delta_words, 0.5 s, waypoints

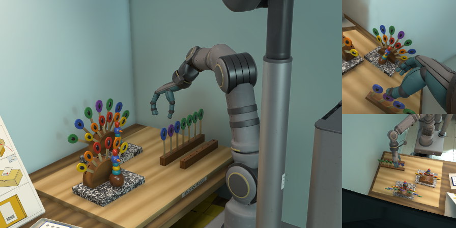R -41 530 1425, -13 98 -18, -80 0 60, 46, tips 13 10 105, 17 68 106, 4 69 105. Base. Camera 717, -1 35 94, 100 2 0

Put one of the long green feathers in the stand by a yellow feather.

R right 73 down 12 away 63 tipaway 2 tipright 1 close 1t500500500i500501500 B500500500
